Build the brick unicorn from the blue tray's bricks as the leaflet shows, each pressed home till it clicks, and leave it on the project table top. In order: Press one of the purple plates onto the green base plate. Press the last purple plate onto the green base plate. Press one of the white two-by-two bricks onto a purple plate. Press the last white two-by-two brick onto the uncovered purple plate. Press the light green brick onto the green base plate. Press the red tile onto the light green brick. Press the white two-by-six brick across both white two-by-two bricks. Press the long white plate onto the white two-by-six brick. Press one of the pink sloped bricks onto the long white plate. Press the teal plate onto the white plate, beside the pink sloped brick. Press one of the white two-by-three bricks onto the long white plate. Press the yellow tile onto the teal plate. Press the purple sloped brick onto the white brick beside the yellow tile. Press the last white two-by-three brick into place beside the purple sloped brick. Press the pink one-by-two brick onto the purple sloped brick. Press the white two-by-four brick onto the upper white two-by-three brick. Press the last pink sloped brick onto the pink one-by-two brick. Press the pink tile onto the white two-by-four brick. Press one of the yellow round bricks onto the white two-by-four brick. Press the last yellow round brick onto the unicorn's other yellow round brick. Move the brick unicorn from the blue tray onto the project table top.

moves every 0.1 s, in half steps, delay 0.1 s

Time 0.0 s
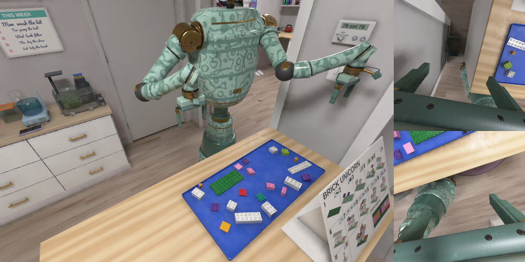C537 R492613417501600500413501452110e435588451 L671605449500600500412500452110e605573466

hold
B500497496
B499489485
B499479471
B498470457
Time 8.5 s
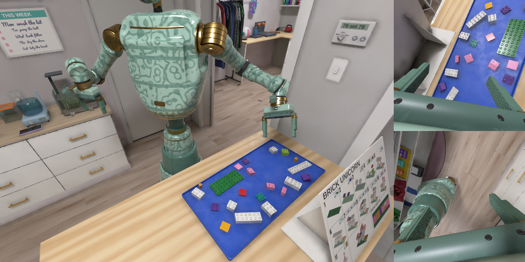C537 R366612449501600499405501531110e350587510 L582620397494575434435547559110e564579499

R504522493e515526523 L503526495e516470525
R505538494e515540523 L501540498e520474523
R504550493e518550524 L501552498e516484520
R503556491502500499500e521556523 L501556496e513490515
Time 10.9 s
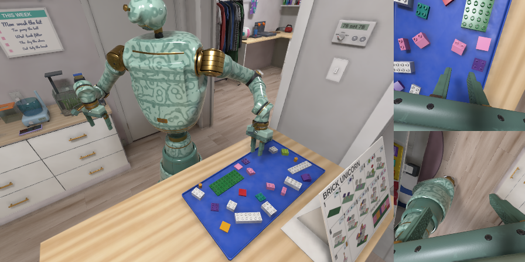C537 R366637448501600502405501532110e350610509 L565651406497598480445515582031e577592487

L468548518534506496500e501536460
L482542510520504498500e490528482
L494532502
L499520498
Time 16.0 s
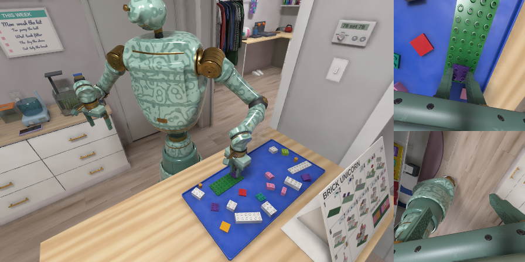C537 R366637448501600502405501532110e350610509 L539664387500600499443501582024e576610448

L501514498
L501514498
L501512498
L501510498
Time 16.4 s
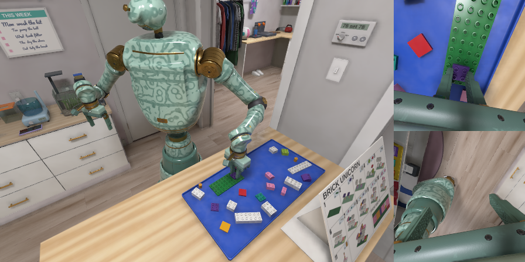C537 R366637448501600502405501532110e350610509 L539666387500600499443501582024e575611449

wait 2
L501516498
L503520497
L503522497
L503524497
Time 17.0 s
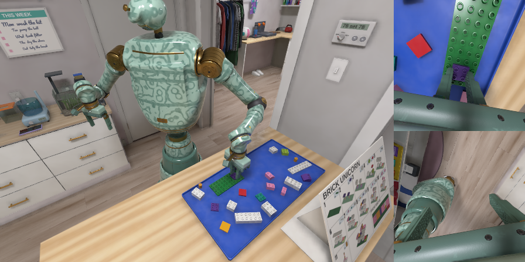C537 R365637448501600502405501532110e350610509 L539667387500600499443501582024e575611449

hold
hold
L501516498
L501508498502502499511
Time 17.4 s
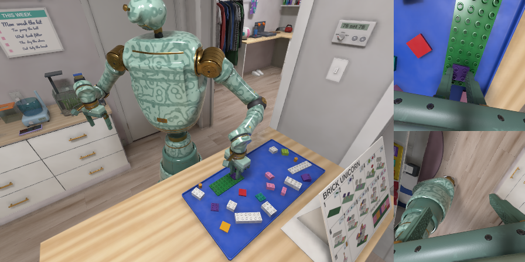C537 R365637448502600502405501532110e350610509 L539667387500600499443501582024e575611449

L501506498e497502509
L501504498500500500500e497502511
hold
L501502498
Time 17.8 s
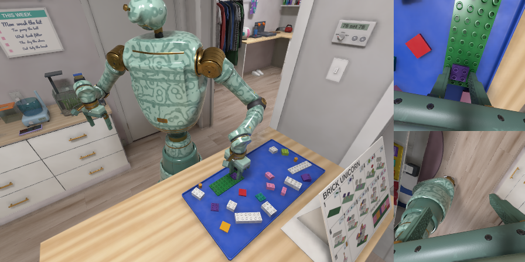C537 R366637448501600502405501532110e350610509 L539667387500600500443501582035e575612449

L500492492
L492480481500504500500
L474480456500520500500
L456486430502534501500e484508419
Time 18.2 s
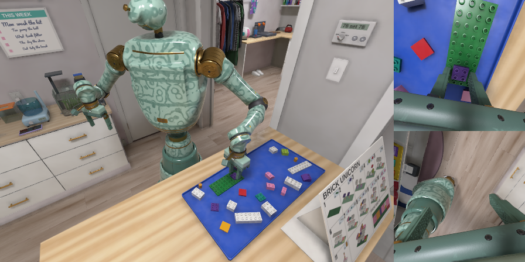C537 R366637448501600502405501532110e350610509 L537664385500600499446501584035e576610447

L447492416502548501500e466516408
L444496410500556500500e454516409
L442498411500558500500e443516415
L442500413500556500500e437516421
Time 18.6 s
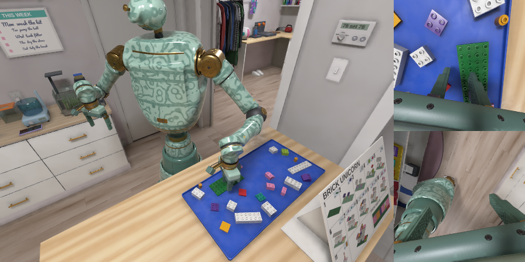C537 R366637448501600502405501532110e350610509 L525661367500600500480500598035e569613427

L449504419500546500500e438512433
L459506433500532500500e445508450
L472510454498516501500
L484512474498506501500
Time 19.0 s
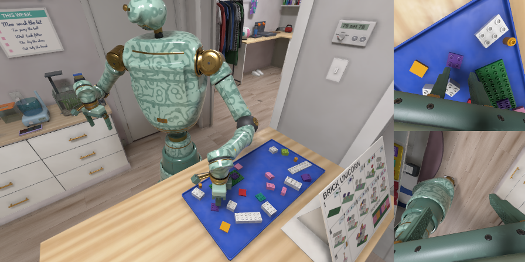C537 R366637448501600502405501532110e350610509 L515661352501600501511499599035e555616411

L496510487
L500508492
hold
hold
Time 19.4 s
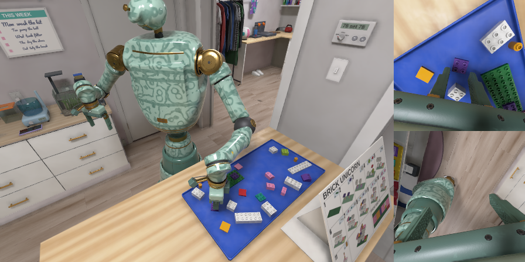C537 R366637448501600502405501532110e350610509 L513662350501600500512500599035e552616409

hold
hold
hold
L501506496
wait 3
L499520498
L498534499501502502500
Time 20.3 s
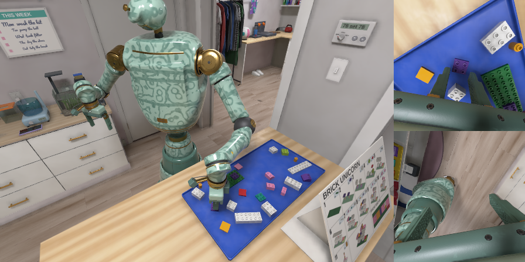C537 R366637448501600502405501532110e350610509 L513662349500600500512500599035e552616409

L499536498
L501528498
L501518498
hold
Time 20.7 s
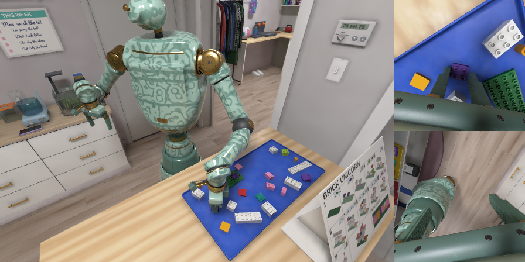C537 R366637448501600502405501532110e350610509 L513668350500600500513500599035e550618410

hold
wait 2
L503504497500500500465
hold
L501506496
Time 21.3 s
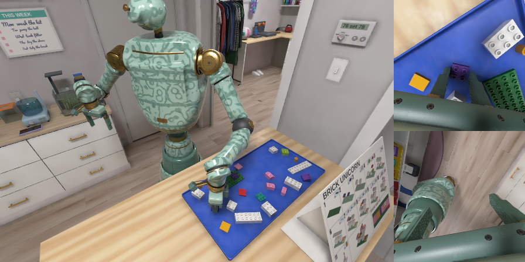C537 R366637448501600502405501532110e350610509 L513668350500600500513500599024e551618411

hold
hold
hold
L501490498
L504474501502498499500
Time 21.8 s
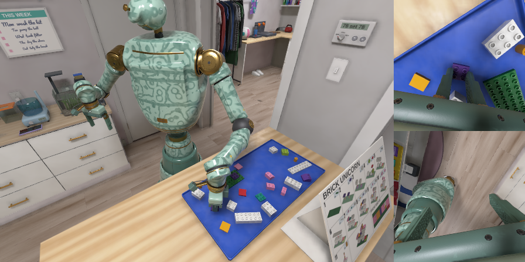C537 R366637448501600502405501532110e350610509 L513668350500600500513500599024e550618411

L515464523502484499500
L525464549500466500500e550490535
L535480567500448500500e560492553
L540498576502434501500e560490561
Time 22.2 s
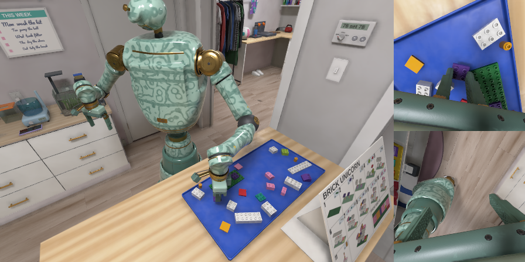C537 R366637448501600502405501532110e350610509 L516660357500600499495501600024e557616414

L540510576502430501500e558486568
L537514574500436500500e550484570
L531520560500456500500
L522526539502478501500
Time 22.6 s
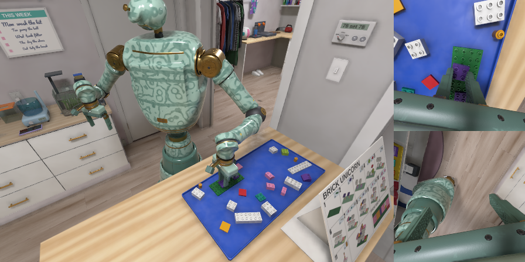C537 R366637448501600502405501532110e350610509 L524661374500600499449501586024e569614428

L513524517502490501500
L505518503
hold
hold
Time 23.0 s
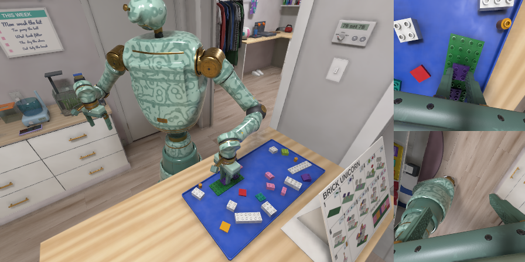C537 R366637448501600502405501532110e350610509 L526664378499600500443499582024e571614435

hold
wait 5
L501510496
L501514496
L501516498
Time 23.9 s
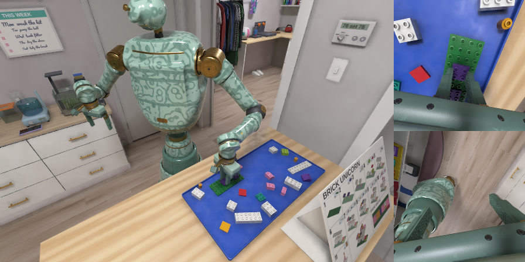C537 R366637448501600502405501532110e350610509 L526665378499600500443500582024e570614435

L501516498
hold
L503510497
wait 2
L503516497
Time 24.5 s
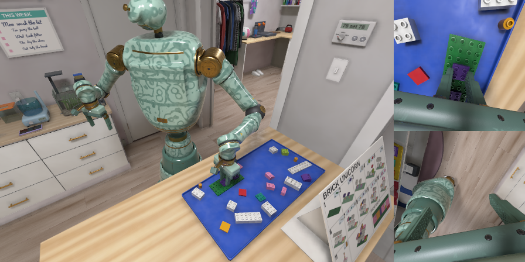C537 R365637448501600502405501532110e350610509 L526666378499600500443500582024e570615435

L503520497
L504522499
L504522499
L504524499
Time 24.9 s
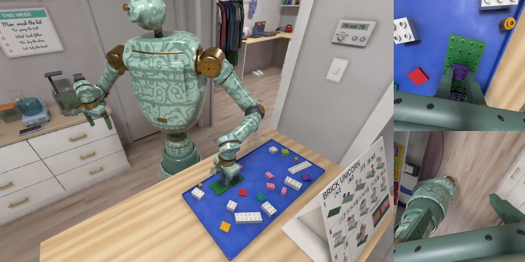C537 R365637448502600502405501532110e350610509 L526667378499600500443500582024e570615435

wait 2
L503516497e495508510
L503510497502500499511e496506507
L503508497
hold
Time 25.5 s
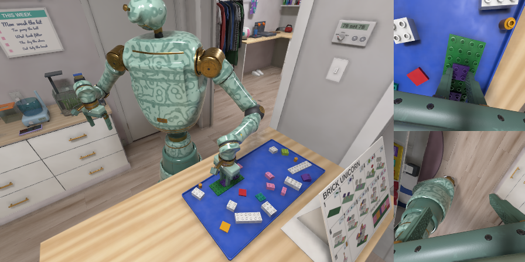C537 R366637448501600502405501532110e350610509 L526667378499600500443499582035e569615436

hold
L501502498
L504492499
L514482506
